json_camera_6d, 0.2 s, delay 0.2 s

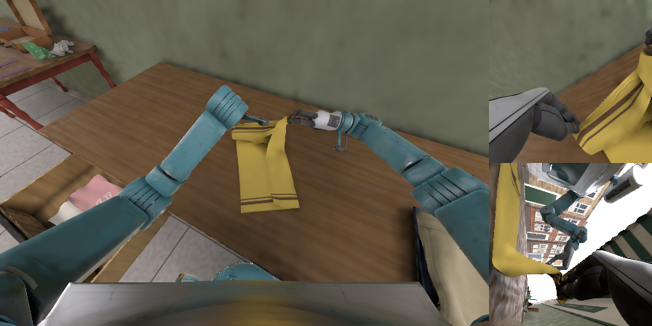R 170 -153 557, -77 -29 58, -61 5 -79, 0, tips 18 44 125, 22 54 127, 3 44 122. L -31 -141 562, -2 37 93, 6 93 -36, 0, tips 15 -44 124, 22 -50 126, 4 -45 125. Base. Head 0 55. Camera 1289, 0 -57 -82
{"right": {"position": [0.170, -0.153, 0.557], "rotation": [-0.202, 0.956, 0.213, -0.611, 0.046, -0.790], "gripper": 0.000, "thumb": [0.018, 0.044, 0.125], "index": [0.022, 0.054, 0.127], "middle": [0.003, 0.044, 0.122]}, "left": {"position": [-0.031, -0.141, 0.562], "rotation": [0.998, -0.052, 0.038, 0.063, 0.929, -0.364], "gripper": 0.000, "thumb": [0.015, -0.044, 0.124], "index": [0.022, -0.050, 0.126], "middle": [0.004, -0.045, 0.125]}, "base": [0.000, 0.000, 0.000], "head": [-0.001, 0.960]}

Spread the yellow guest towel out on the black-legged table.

{"right": {"position": [0.169, -0.162, 0.580], "rotation": [-0.265, 0.964, -0.014, -0.627, -0.183, -0.757], "gripper": 0.000, "thumb": [0.021, 0.082, 0.103], "index": [0.017, 0.022, 0.110], "middle": [0.005, 0.038, 0.118]}, "left": {"position": [-0.032, -0.149, 0.587], "rotation": [0.997, -0.060, 0.044, 0.072, 0.928, -0.366], "gripper": 0.000, "thumb": [0.020, -0.079, 0.104], "index": [0.018, -0.023, 0.111], "middle": [0.005, -0.034, 0.118]}, "base": [0.000, 0.000, 0.000], "head": [-0.001, 0.959]}
